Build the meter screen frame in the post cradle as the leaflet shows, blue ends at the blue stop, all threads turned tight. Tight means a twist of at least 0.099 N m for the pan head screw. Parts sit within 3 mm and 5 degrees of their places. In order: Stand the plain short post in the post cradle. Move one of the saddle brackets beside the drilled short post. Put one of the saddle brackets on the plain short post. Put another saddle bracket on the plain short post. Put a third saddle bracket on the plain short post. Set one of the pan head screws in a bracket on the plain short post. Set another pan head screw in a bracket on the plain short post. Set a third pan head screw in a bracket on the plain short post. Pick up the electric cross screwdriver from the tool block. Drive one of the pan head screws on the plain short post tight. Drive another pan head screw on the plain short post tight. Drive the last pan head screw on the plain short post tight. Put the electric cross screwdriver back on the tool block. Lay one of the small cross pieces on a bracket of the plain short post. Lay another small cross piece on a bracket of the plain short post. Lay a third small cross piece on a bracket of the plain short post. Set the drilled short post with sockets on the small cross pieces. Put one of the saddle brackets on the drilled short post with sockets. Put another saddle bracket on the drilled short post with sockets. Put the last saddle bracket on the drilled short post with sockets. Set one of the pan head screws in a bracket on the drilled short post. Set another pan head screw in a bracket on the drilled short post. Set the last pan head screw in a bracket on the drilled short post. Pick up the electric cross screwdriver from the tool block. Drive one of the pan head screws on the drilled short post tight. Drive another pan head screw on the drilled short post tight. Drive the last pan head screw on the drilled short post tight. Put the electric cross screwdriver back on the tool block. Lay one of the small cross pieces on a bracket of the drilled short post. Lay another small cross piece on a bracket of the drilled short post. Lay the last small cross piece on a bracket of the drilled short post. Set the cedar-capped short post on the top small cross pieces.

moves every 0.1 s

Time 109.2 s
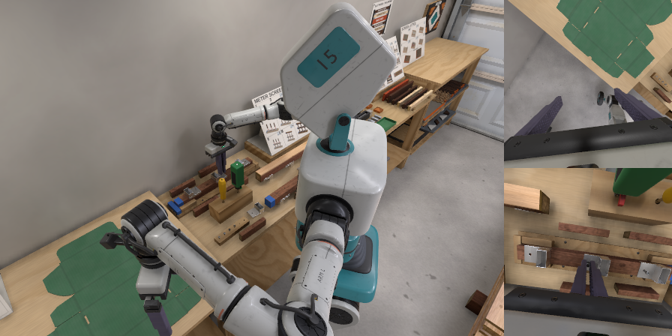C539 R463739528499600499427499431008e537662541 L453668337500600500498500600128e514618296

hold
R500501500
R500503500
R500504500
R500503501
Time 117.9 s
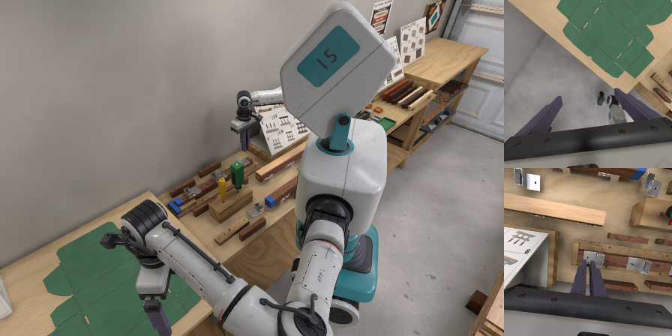C539 R490725553500600499427500432008e565652554 L453668337500600500498500600128e514617296

R499511500
R499505499500500500500
hold
R500501499
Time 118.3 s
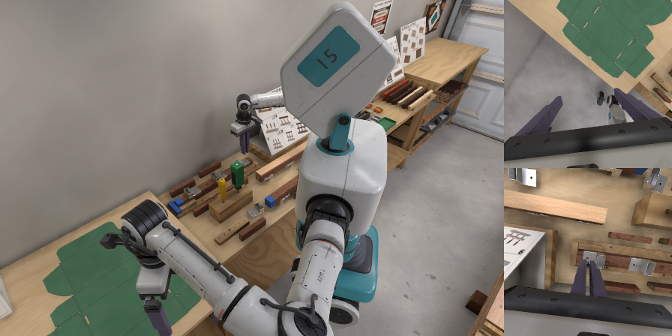C539 R490728553500600500427500432008e565653554 L453668337500600500498500600128e514617296

hold
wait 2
R500504500
R500508501
R501515502
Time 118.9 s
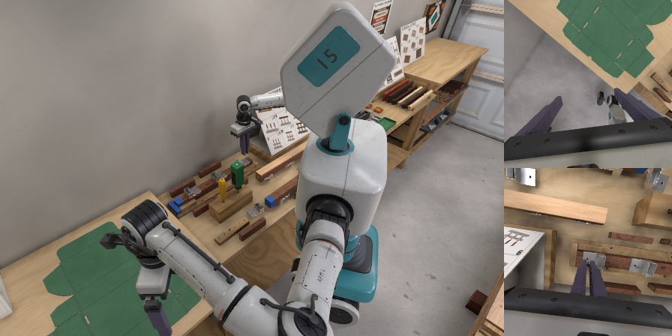C539 R490730553500600500427500432008e564654554 L453668337500600500498500600128e514617296

R501519501501500500500
R500518501
R500513500
R500509500
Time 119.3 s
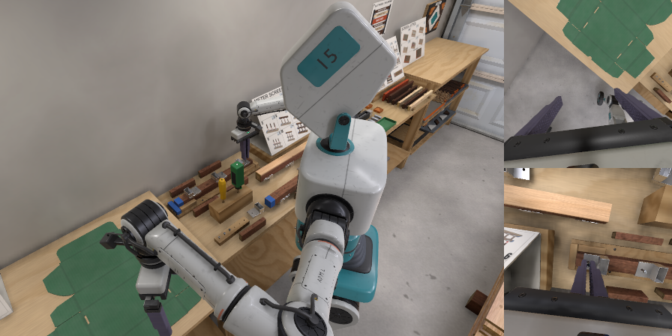C539 R490737553500600501427501432008e564656553 L453668337500600500498500600128e514617296

R500506500
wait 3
R500501500
R500499500
hold
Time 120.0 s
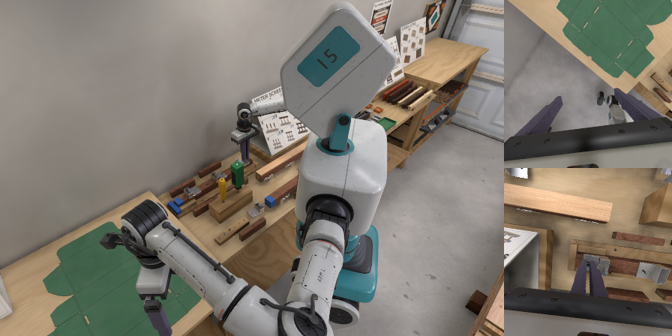C539 R490738553500600501427501432008e564656553 L453668337500600500498500600128e514617296

R501499501
R501501501
R500503500
R500502500
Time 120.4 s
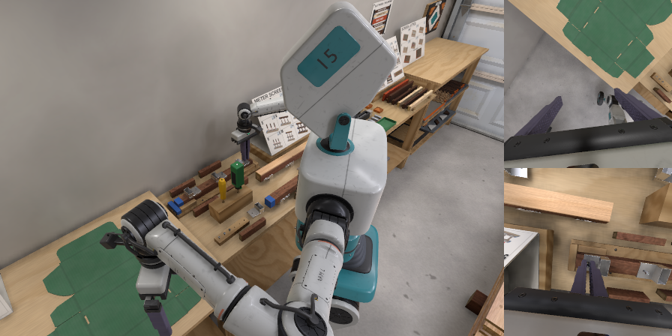C539 R490739553500600501427501432008e564656553 L453668337500600500498500600128e514617296

hold
hold
R500501500
R500503500
R500504500
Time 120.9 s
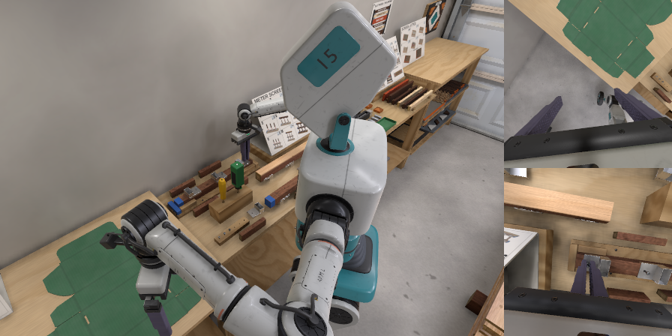C539 R490740553500600501427501432008e564657553 L453668337500600500498500600128e514617296

R500504500
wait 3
R500502500500500500511
hold
hold
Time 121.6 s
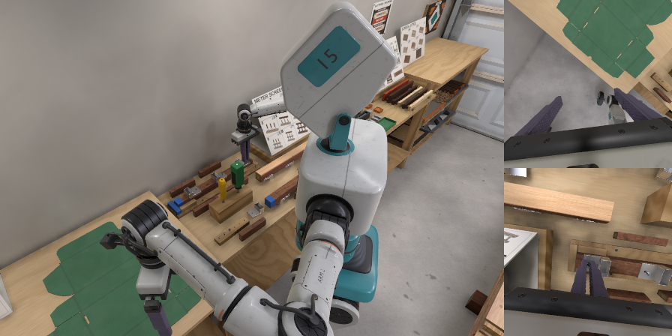C539 R490740553500600501427501432008e564657553 L453668337500600500498500600128e514617296

hold
hold
hold
hold
hold
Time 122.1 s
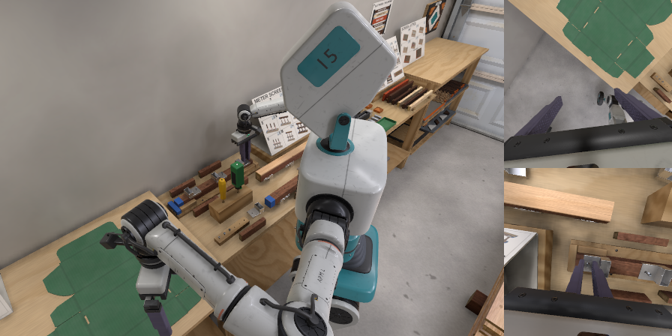C539 R490740553500600501427501432019e564657553 L453668337500600500498500600128e514617296

R500493500
R500485500
R500474496
R501465489
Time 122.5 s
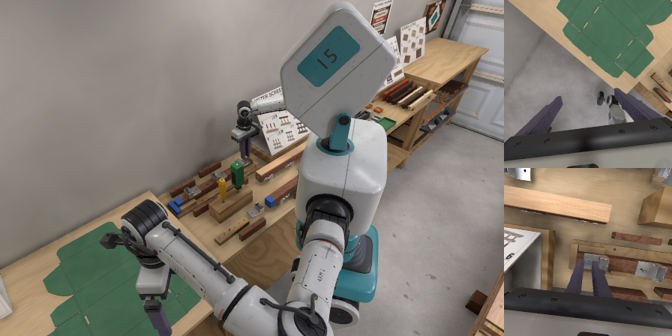C539 R490734553500600501427501432019e565655553 L453668337500600500498500600128e514617296

R503459475500499500500
R505457461500497500500
R506460455501488501500e499487501
R505465454502477502500e496488500
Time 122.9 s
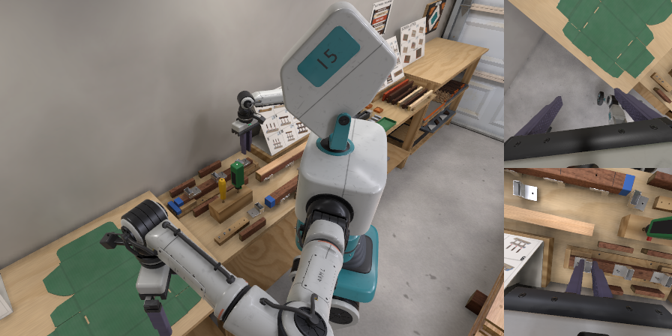C539 R492716538498600502433500426019e566650554 L453668337500600500498500600128e514617296

R505471457504468502500e493491499
R504476461506463502500e490492498
R503479464507460501500
R502481467507459500500
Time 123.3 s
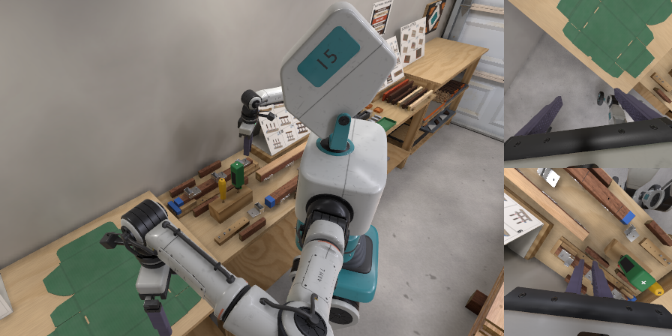C539 R493706523493599508472506404019e562646554 L453668337500600500498500600128e514617296

R502482469508459499500
R502483471509459499500
R502485472510458499500
R502485473510458498500
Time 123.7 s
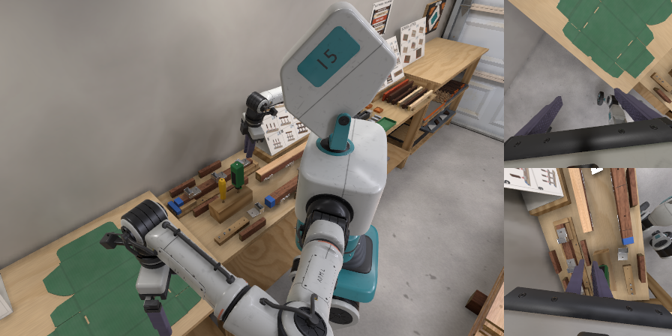C539 R494697508485598516541521411019e554643551 L453668337500600500498500600128e514617296

R501486475511459497500e478489490
R500487476513459496500e477483489
R501488477514459495500e478476487
R501489477514459494500e481472487
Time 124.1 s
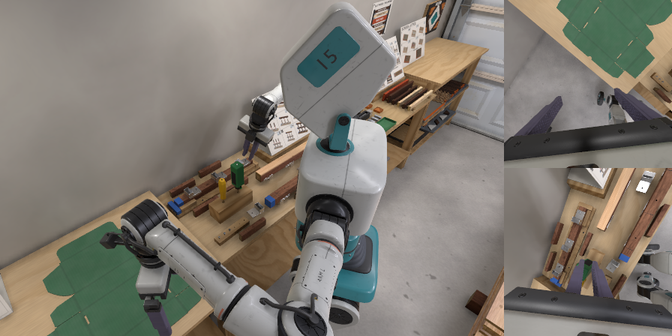C539 R494692498479595523582530451019e544636547 L453668337500600500498500600128e514617296

R500491479515459494500e482473485
R500492481516460493500e483473484
R499493482516461492500e483474481
R498495484517461492500e483481481
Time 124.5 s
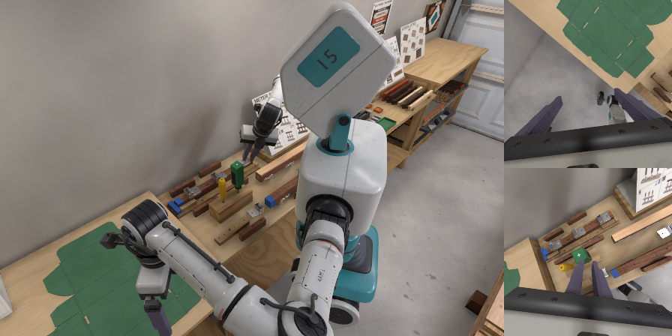C539 R494687488472591531595522522019e536624539 L453668337500600500498500600128e514617296

R497500488517464492500e484489483
R496505492515470492500e489486485
R494510497510479494500e495489490
R493514502506487497500
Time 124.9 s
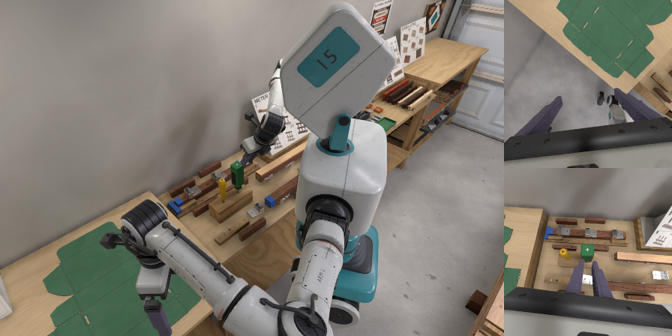C539 R492688485467587536578504562019e531619533 L453668337500600500498500600128e514618296

R494512504503494498500
R496508503
R498504501
R500502501
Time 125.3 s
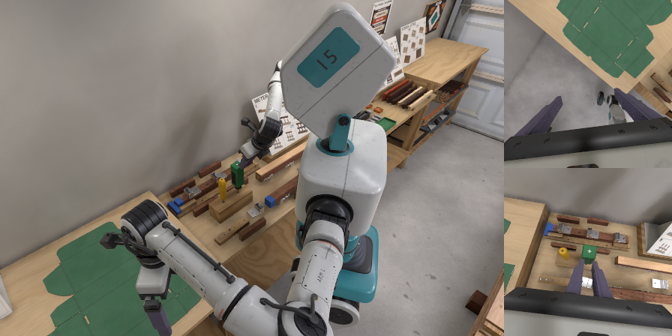C539 R490693486466587537573500569019e530621533 L453668337500600500498500600128e514618296

hold
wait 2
R500500500500500500540
R500500500500499500540
R500500500500500500540
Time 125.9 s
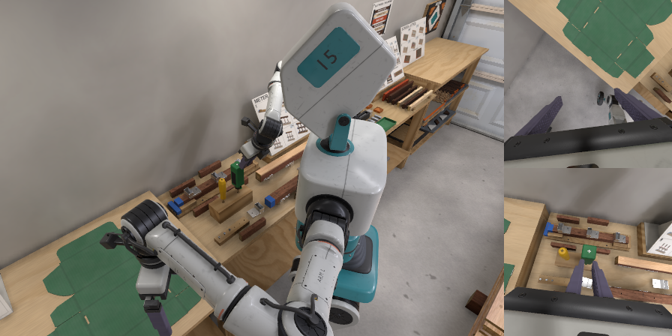C539 R490693486466587536573500569019e531621534 L453668337500600500498500600128e514618296

R500500500500500500540
R500500500500500500540
R500500500500500500520
hold
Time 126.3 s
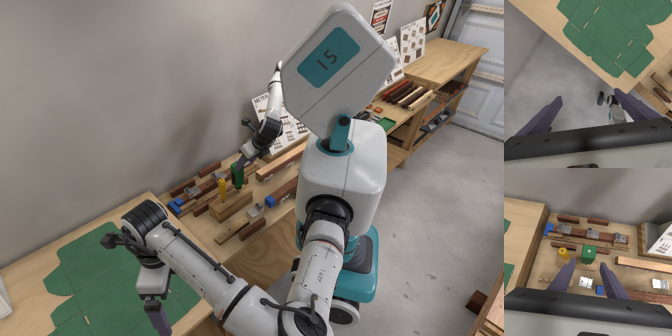C539 R490693486466587536573500569059e531621534 L453668337500600500498500600128e514618296

hold
R499503501
R497507503
R494516507
R490526511499500501500
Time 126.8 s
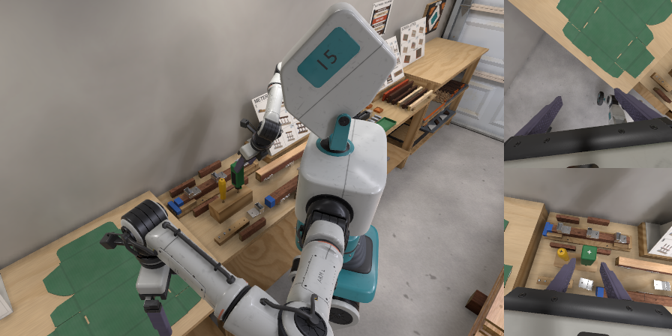C539 R489697488466587537573500569060e531623534 L453668337500600500498500600128e514618296

R487534514
R486537515
R486535514
R489528512
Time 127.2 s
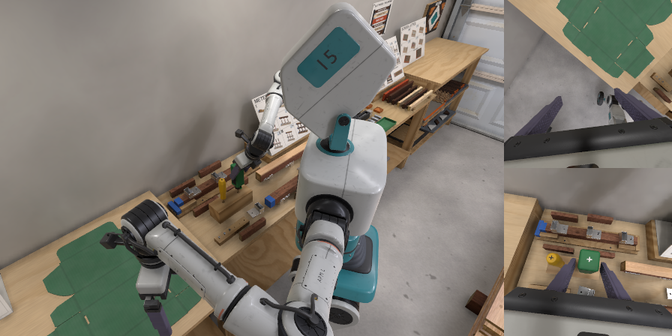C539 R484710493466587536573500569060e531632538 L453668337500600500498500600128e514618296

R493519508
R495510504
R498505502
R499502501
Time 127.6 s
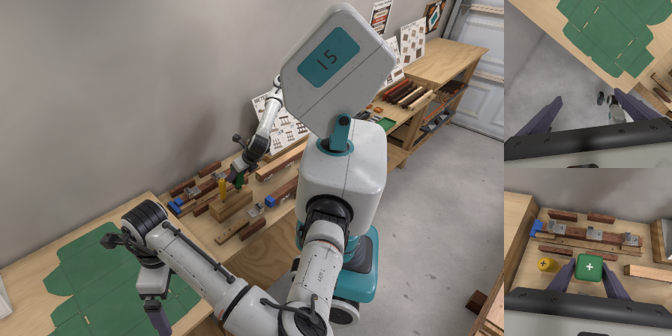C539 R481718497465587536573501569060e531636538 L453668337500600500498500600128e514618296

R499501500
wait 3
R500500500500500500460
R500500500500500500460
R500500500500500500460
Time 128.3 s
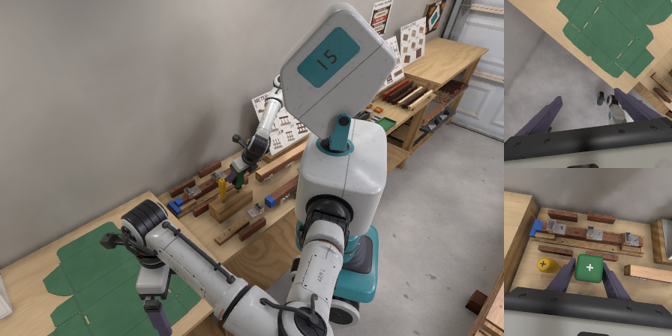C539 R480718497465587536573501569060e531636538 L453668337500600500498500600128e514618296

hold
R500500500500500500460
R500500500500500500490
R500497500500500500490
R501491500500500500490
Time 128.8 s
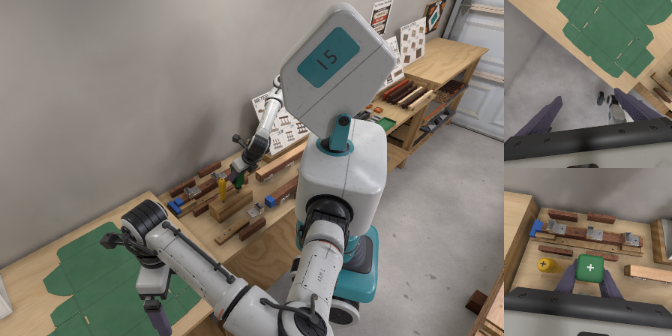C539 R480718497465587536573501569042e531636538 L453668337500600500498500600128e514618296

R500482500e503487500
R500473500
R500465500
R500458500
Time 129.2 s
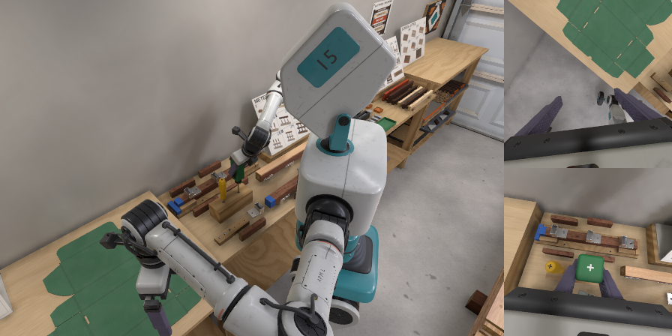C539 R481707497465587535572501569042e534629539 L453668337500600500498500600128e514618296

R496459500500502500500
R489465502500505500500
R476473505500508499500
R462480507500512499500
